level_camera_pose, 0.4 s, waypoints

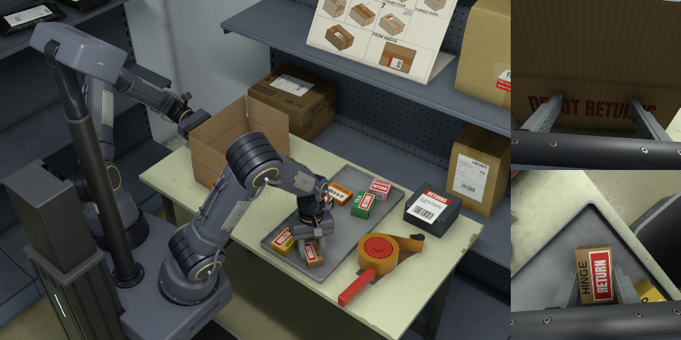R 90 1192 1016, 2 99 -10, -98 -1 -21, 43. L -192 1141 1463, 74 24 -63, -65 1 -76, 90. Base. Camera 1218, -3 66 75, 100 5 0
R523798504502599490402499479043 L452785616574524437435501424090 B500500500

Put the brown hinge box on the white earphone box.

R522787507502599490403499477037
